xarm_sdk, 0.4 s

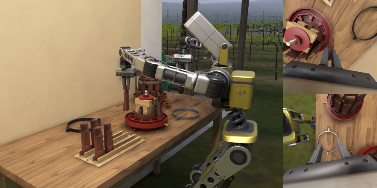R 300 -195 272, 1 32 -95, 100 0 1, 48. L 563 58 217, 0 0 -100, 100 5 0, 11. Base. Camera -100 1476 598, 36 -90 -26, -93 -37 -1
right.set_servo_cartesian([299.7, -194.9, 272.0, 179.6, -18.4, 90.1])
right.set_gripper_position(373)
left.set_servo_cartesian([562.8, 57.6, 216.8, -180.0, 0.2, 93.0])
left.set_gripper_position(85)
base.move(0.0, 0.0, 0.0)

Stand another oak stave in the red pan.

right.set_servo_cartesian([299.6, -194.8, 272.0, 179.6, -18.4, 90.1])
left.set_servo_cartesian([557.5, 57.4, 215.2, -180.3, 0.2, 92.7])
left.set_gripper_position(0)
